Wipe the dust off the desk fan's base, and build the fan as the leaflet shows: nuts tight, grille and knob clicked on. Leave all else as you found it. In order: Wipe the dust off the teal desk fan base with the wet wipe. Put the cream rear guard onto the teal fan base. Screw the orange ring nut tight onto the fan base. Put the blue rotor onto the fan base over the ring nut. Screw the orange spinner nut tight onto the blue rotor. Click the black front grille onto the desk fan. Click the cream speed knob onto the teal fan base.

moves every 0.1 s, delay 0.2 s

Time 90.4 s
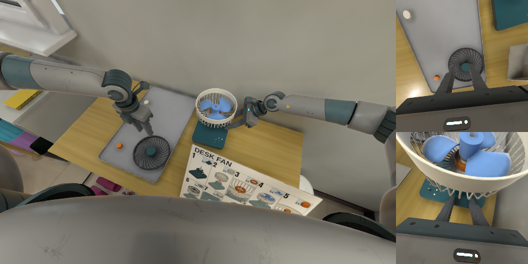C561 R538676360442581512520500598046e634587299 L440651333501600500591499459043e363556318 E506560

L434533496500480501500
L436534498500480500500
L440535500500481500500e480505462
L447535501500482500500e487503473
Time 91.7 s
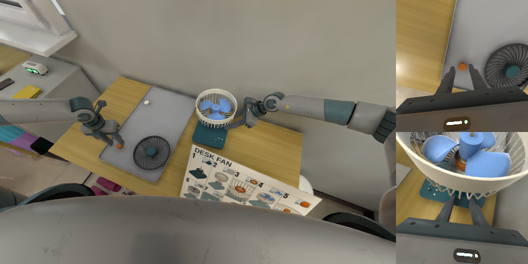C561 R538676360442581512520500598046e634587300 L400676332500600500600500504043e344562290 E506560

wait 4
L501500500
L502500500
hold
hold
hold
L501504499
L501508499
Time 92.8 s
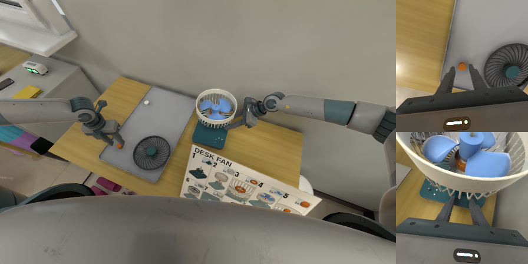C561 R538676360442581512520500598046e634587300 L401676332500600500600500504043e344562290 E506560

L501513499
L500515499
L500515500
L500513500
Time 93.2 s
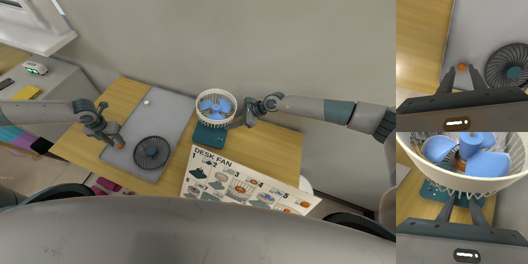C561 R538676360442581512520500598046e634587300 L401679332500600500600500504043e345563291 E506560

hold
hold
hold
hold
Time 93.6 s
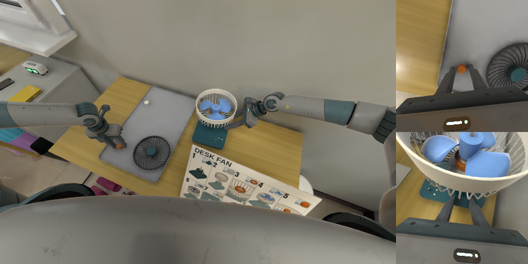C561 R538676360442581512520500598046e634587300 L401683331500600500600500504043e346565292 E506560

L500500501500500500460
L500500501500500500460
L500500500500500500471
hold
L501499500
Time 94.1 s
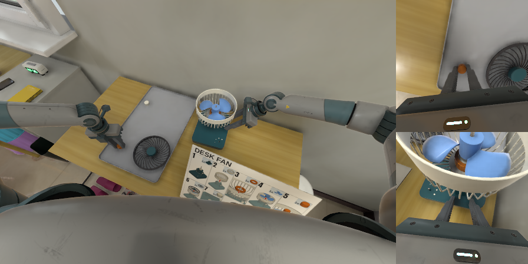C561 R538676360442581512520500598046e634587300 L401683332500600500600500504027e346565292 E506560

L501492500500499500500
L504483501500498500500
L513471504500494500500
L525462507500490500500
L539459510500485500500
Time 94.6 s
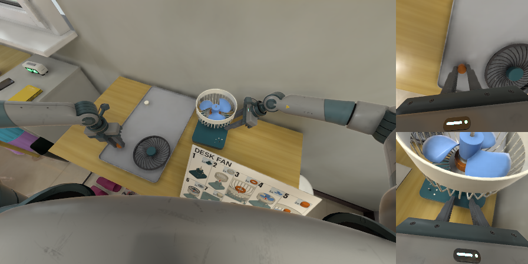C561 R538676360442581512520500598046e634587300 L402680332500600500600500505027e345564292 E506560

L549458513500483500500e516492531
L556460514500482500500e523494540
L559462516500481500500e527492545
L560464516500481500500
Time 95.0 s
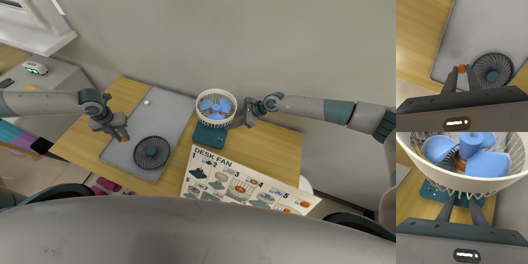C561 R538676360442581512520500598046e634587300 L414667335500600501598500521027e347562296 E506560

L561466516499481499500
L562467516499481499500
L563468516500481499500
L564469516500481500500e547491548
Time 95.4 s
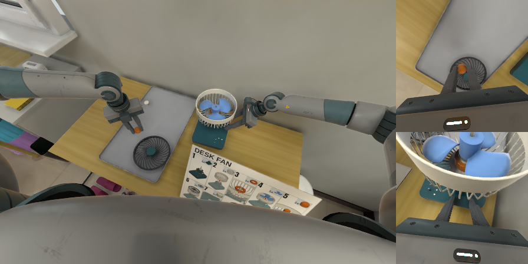C561 R538676360442581512520500598046e634587300 L433655340500600500591500541027e357560311 E506560

L564470516500481500500e552490547
L564472517500481500500e553490544
L564472517500481500500e556490541
L565474517500481499500e556489537
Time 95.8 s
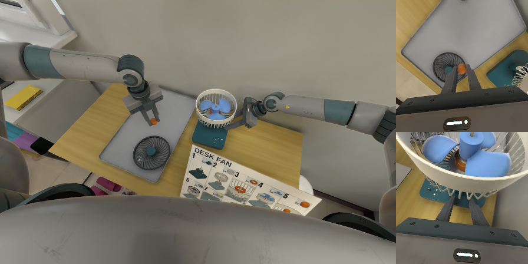C561 R538676360442581512520500598046e634587300 L454645345500600500580500560027e371557326 E506560

L565474517500481499500
L566476517500481499500
L566477517500481500500
L566479518501481500500
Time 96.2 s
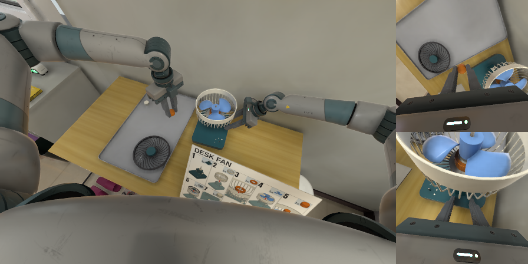C561 R537676360442580512520500598046e633587299 L474636350500600500566500575027e389554338 E506560

L567481518501481500500
L567486517501481499500e566495518
L568491517500481499500e567497515
L563500516500482499500e562501510
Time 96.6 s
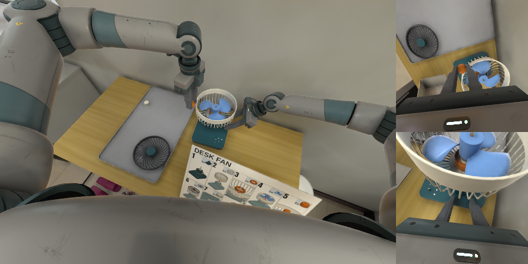C561 R537676360442580512520500598046e633587299 L496630356499600500548501588027e410551347 E506560

L555509515500483499500
L540517511501486499500
L524520507501490499500
L511515504
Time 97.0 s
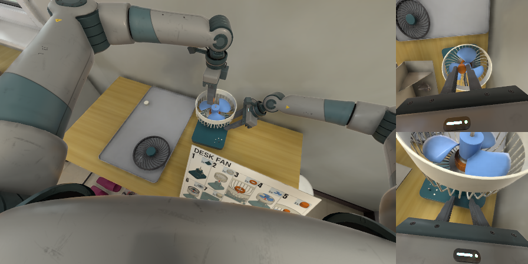C561 R537677360442580512520500598046e633587299 L516630361499600499530501596027e431551351 E506560

hold
L500503501500499500500
hold
hold
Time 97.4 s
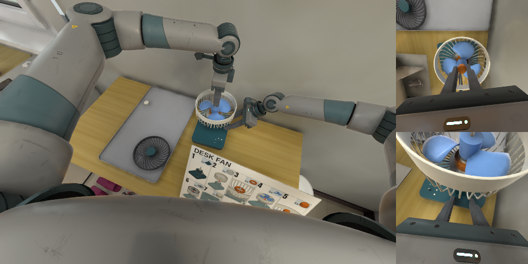C561 R537677360442580512520500598046e633587299 L521635362500600500523500597027e437555351 E506560

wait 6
L498500500
L497500500
hold
hold
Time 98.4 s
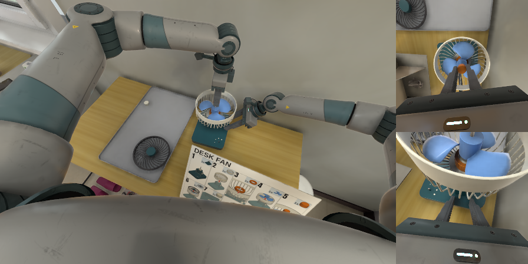C561 R537677360442580512520500598046e633587299 L520635362500600500523500597027e437555351 E506560

hold
hold
L499506501
L499511501
L498514501
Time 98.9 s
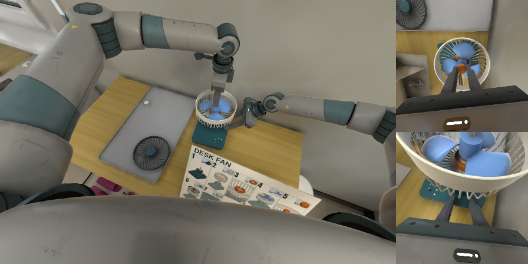C561 R537677360442580512520500598046e633587299 L520635362500600500523500597027e437555351 E506560

L498513501
L499512501
L499510500
L499508500
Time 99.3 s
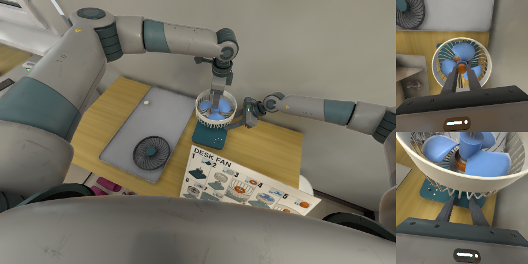C561 R537677360442580512520500598046e633587299 L520639362500600500523500597027e437557351 E506560

L498507501
hold
hold
L497502501500523500500
L497502501501546500500e500497500
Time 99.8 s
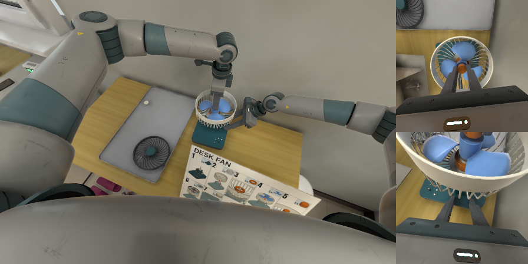C561 R537677360442580512520500598046e633587300 L520641362500600500523500597027e437559351 E506560

L497502501501564500500
L497502501500571500500
L497502501501574500500e502495501
L498502502501575500500
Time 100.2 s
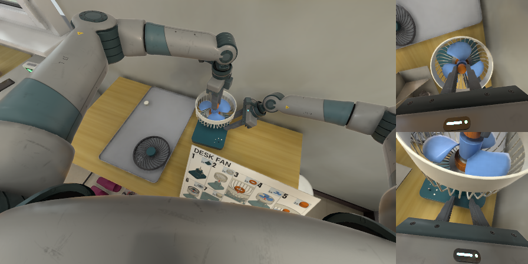C561 R537677360442580512520500598046e633587300 L520641362500600500557500582027e437559351 E506560

L498502502500575500500
L498502502500575500500
L498502502500575500500e502497500
L498502502500576500500
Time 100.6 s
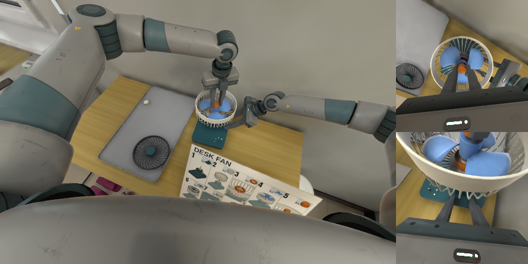C561 R537675360442580512520500598046e633586300 L520639362500600500599500514027e437556351 E506560

L498502502500576499500
L498502502500576499500e499497500
L498502502500575499500
L499502502500575500500
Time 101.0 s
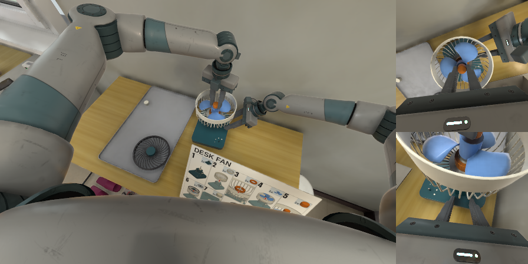C561 R537676360442580512520500598046e633587300 L520640362500600500577500437027e438556351 E506560

L499502501500575500500
L499502501500575500500e501500500
L499502501500575500500
L499502501500575500500
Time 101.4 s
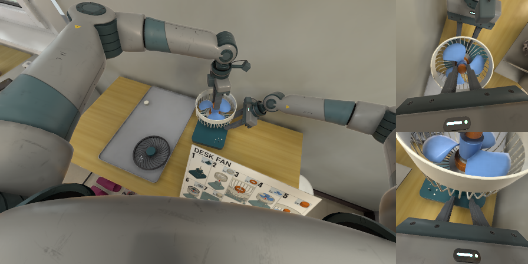C561 R537676360442580512520500598046e633587300 L520640362500600500505500400027e438555351 E506560

L499502501500576500500e501499500
L499502500500576500500
L498502500500576500500
L498502500500575500500e501498500
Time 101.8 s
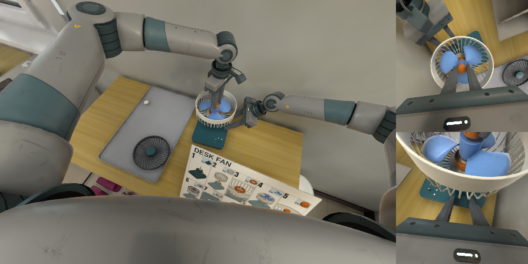C561 R537676360442580512520500598046e633587300 L520640362500600500430500428027e438555351 E506560

L498502500500575500500
L498502500500575500500
L498501500500575500500
L498501500500575500500e501500500
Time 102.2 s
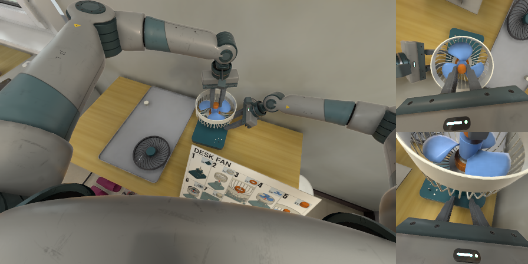C561 R537677360442580512520500598046e633587299 L520641362500600500400500503027e438554351 E506560

L497501500500576500500
L497501500500572500500
L497501500500553500500
hold
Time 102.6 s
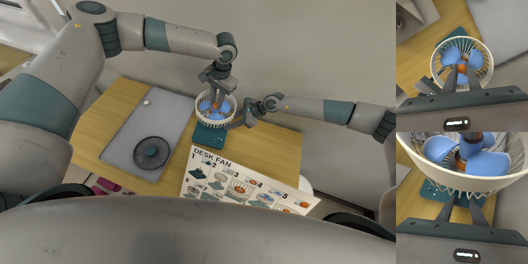C561 R537677360442580512520500598046e633587299 L520641362500600500435500576027e438554351 E506560

hold
hold
hold
hold
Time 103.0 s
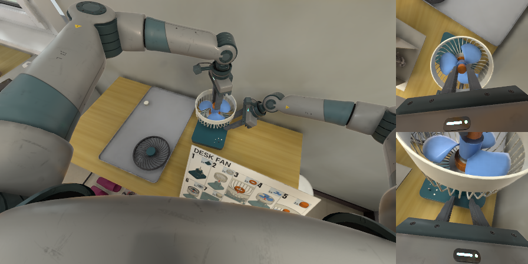C561 R537677360442580512520500598046e633587300 L520641362500600500475500597027e438555351 E506560

L497501501501500500511
hold
hold
L499500500500500500500
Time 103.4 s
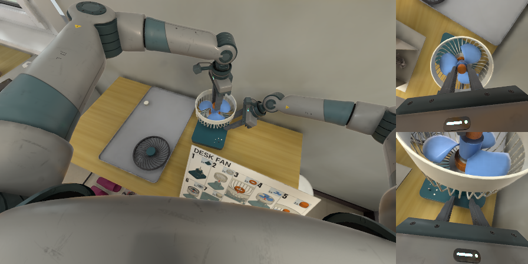C561 R537677360442580512520500598046e633587299 L520641362500600500476500597038e438555351 E506560

L499500500500489500500e502497500
L499500500500468500500
L499500500500448500500
L499500500499436500500e501502500
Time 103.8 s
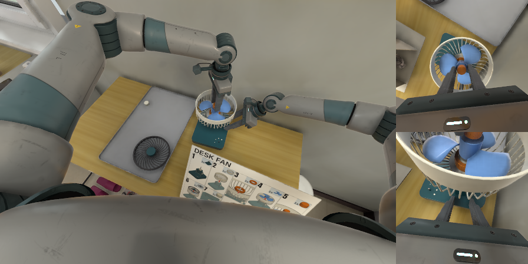C561 R537677360442580512520500598046e633587299 L520642362500600500473500596038e438555351 E506560

L499500500499432500500
L499500501500430500500
L499500500500430500500e500501500
L499500500500429500500
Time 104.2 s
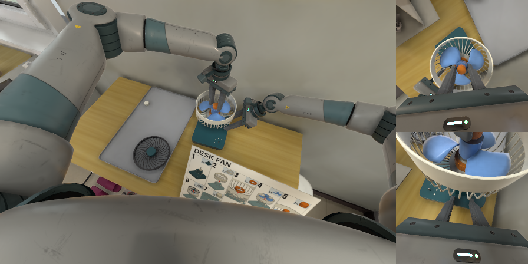C561 R537677360442580512520500598046e633587299 L520642362500600500422500563038e438555351 E506560

L499500500500429500500
L499500500500429500500e501500500
L499500500500430500500
L499499501500430500500
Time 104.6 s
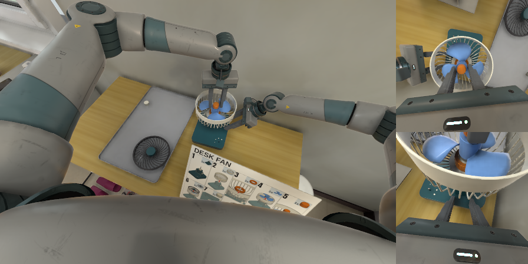C561 R537676360442580512520500598046e633587299 L520641362500600500401500489038e438555351 E506560

L499500500500430500500e501500500
L499500501500429500500
L499500500500429500500
L499500500500429500500
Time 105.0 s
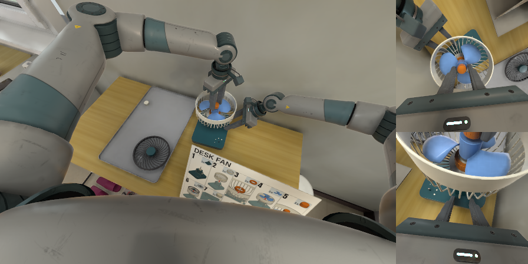C561 R537676360442580512520500598046e633587299 L520641362500600500437500422038e438555351 E506560

L499500500500429500500e501502500
L499500501500430500500
L499499501500430500500
L499499500500430500500e501502500
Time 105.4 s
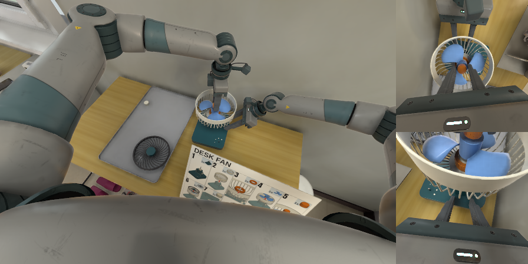C561 R537676360442580512520500598046e633587299 L520641362500600500511500401038e438556351 E506560

L499500500500429500500
L499500500500429500500
L499500500500429499500e500503500
L499500500500429499500
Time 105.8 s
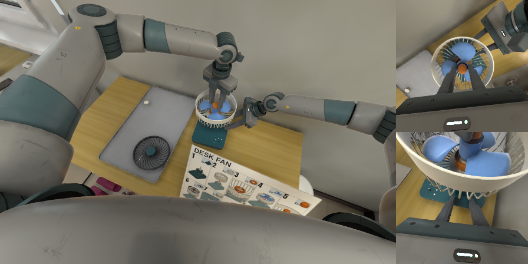C561 R537676360442580512520500598046e633587299 L520641362500600500578500437038e438556351 E506560

L498500501500429499500
L498500501500429500500e501501500
L499500500500441500500
L499500500500462500500
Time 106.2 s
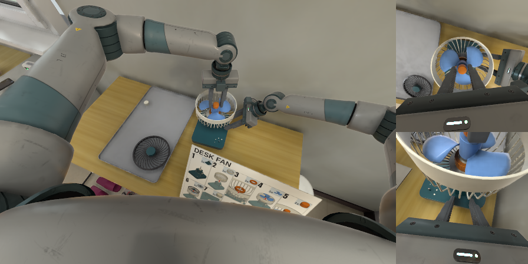C561 R537676360442580512520500598046e633587299 L520641362500600500599500511038e437557351 E506560

hold
L499500500
L499500500500498500462
hold
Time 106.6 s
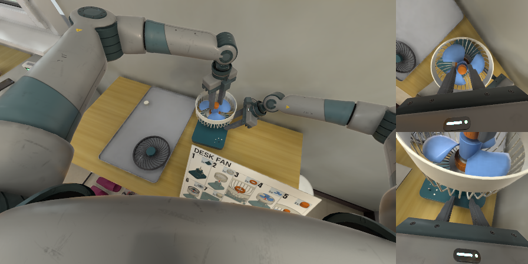C561 R537676360442580512520500598046e633587299 L520641362500600500581500559038e437557351 E506560

hold
hold
hold
hold
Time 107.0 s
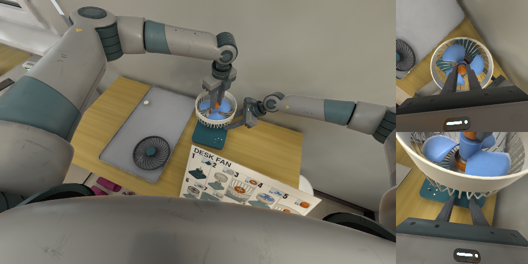C561 R537676360442580512520500598046e633587299 L520641362500600501580500560026e437557351 E506560

L499500500499524500500
L499500500499547500500
L499500500500565500500e500499500
L498500500500571500500
L498500500500573500500
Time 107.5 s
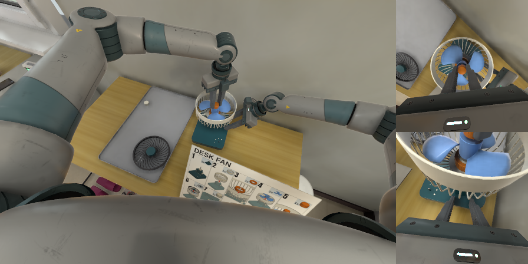C561 R537676360442580512520500598046e633587299 L520641362500600500594500534026e437557351 E506560

L498500500500574500500e501497500
L498500500500574501500
L498500500500575501500
L497500500500575501500e501498500
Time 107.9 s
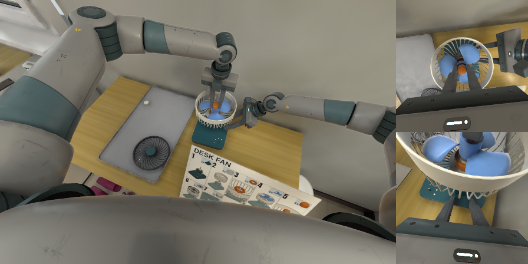C561 R537677360442580512520500598046e633587299 L520641362501600500590500456026e437557351 E506560

L497500500500575500500
L497500500500575501500e501497500
L497500500500574501500
L497500501500574500500e502496501
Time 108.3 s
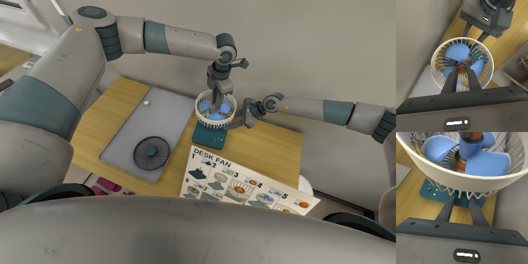C561 R537677360442580512520500598046e633587299 L520642362501600500527500404026e437557351 E506560

L497500501500575500500
L497500501501575500500
L497500501501575500500e501497500
L497500502501574500500
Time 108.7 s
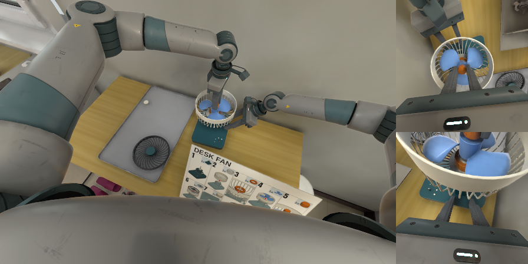C561 R537675360442580512520500598046e633586300 L520640362500600499448500415026e438554351 E506560

L497500502501574500500
L497500502501575500500
L497500502501575500500e500499500
L498500502500575500500
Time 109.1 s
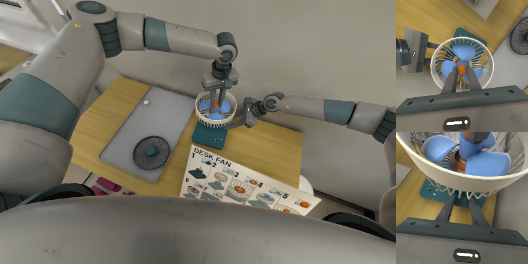C561 R537676360442580512520500598046e633587300 L520641362500600499402500481026e438554351 E506560

L498500502500574500500e501497500
L498500502500574499500
L498500502500571499500
L499500502500552499500
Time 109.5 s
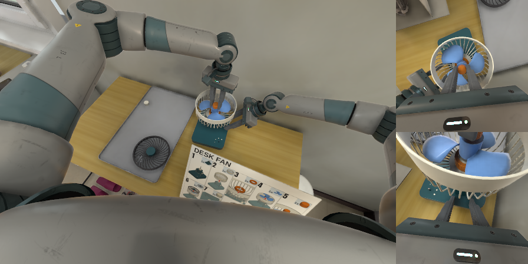C561 R537676360442580512520500598046e633587300 L520641362499600500420500560026e438554351 E506560

hold
L499500502500512500500
hold
hold
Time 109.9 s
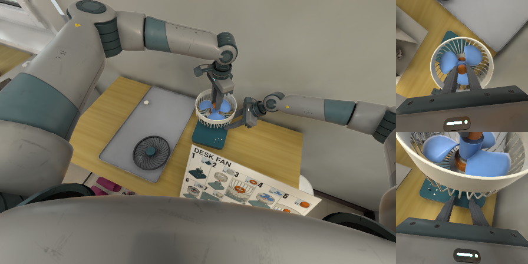C561 R537676360442580512520500598046e633587300 L520641362499600500462499593026e438554351 E506560

hold
hold
L499500501500499499512
hold
hold
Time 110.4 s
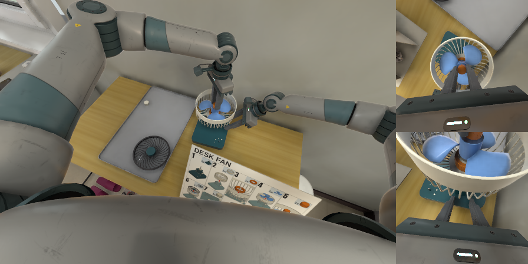C561 R537676360442580512520500598046e633587300 L520641362499600500465499594026e438554351 E506560

L499500500499500500500
L499500500499488500500e501496500
L499500500500466500500
L499500501500445500500
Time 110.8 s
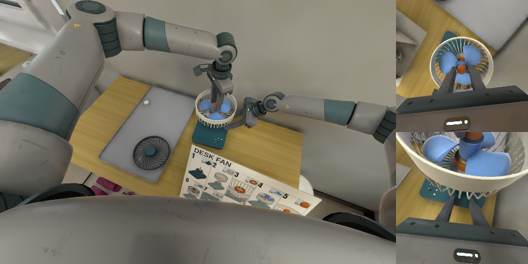C561 R537676360442580512520500598046e633587299 L520641362500600500464500593038e438554351 E506560

L499499501500432500500
L499499501500427500500e501501500
L499500500500426500500
L499500500500426500500
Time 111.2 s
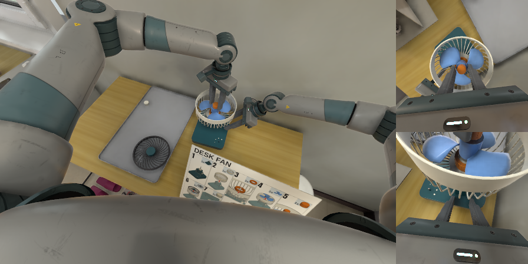C561 R537676360442580512520500598046e633587299 L520641362500600500425500566038e438554351 E506560

L499500500500426500500e501502500
L499500500500425500500
L499500500500425500500
L499500500500425500500e501501500
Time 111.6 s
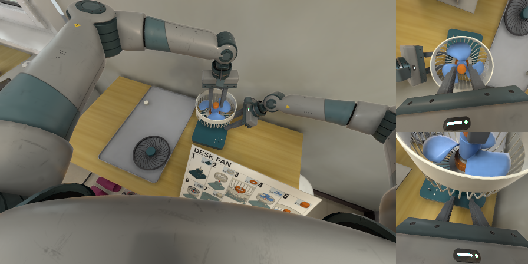C561 R537676360442580512520500598046e633587299 L520641362500600500401500490038e438554351 E506560

L499500500500426500500
L499500500500426500500
L499500500500426500500e501502500
L499500500500425500500
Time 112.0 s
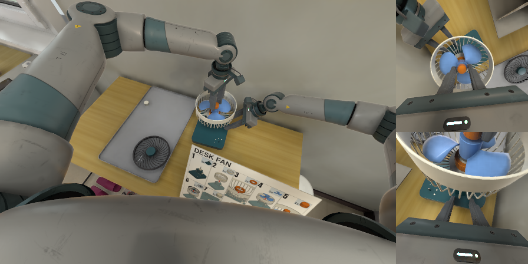C561 R537676360442580512520500598046e633587299 L520641362500600500441500420038e438555351 E506560

L499500501500425500500
L499500500500425500500e501503500
L498500501500425500500
L498500501500425500500e501502500
